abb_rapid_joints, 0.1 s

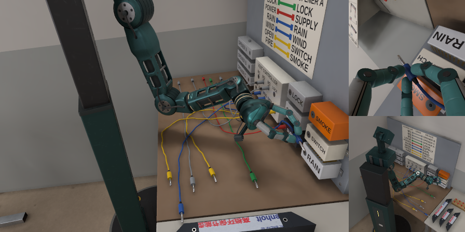R joints 38 7 106 -71 -71 -45, 382 -435 167, 44 -85 -30, 86 49 -11, 13, tips 0 -12 150, 14 8 151, -13 8 152. Torso joints 677. Base. Camera -55 -872 605, 21 83 -52, 94 -31 -11
MoveAbsJ [38.1,7.1,105.9,-70.9,-70.7,-44.6], vmax, fine, tool0;
g_MoveTo 13.1;
Set_thumb [0.0,-12.4,150.4];
Set_index [14.3,8.3,151.3];
Set_middle [-13.4,7.7,151.7];
Set_torso [676.9];
Set_base [0.0,0.0,0.0];

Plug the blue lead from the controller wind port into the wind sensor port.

MoveAbsJ [39.0,5.4,108.0,-64.7,-69.1,-39.1], vmax, fine, tool0;
g_MoveTo 0.0;
Set_thumb [0.0,-12.5,150.3];
Set_index [10.8,5.5,149.3];
Set_middle [-9.3,5.2,149.7];
Set_base [0.2,0.0,0.0];
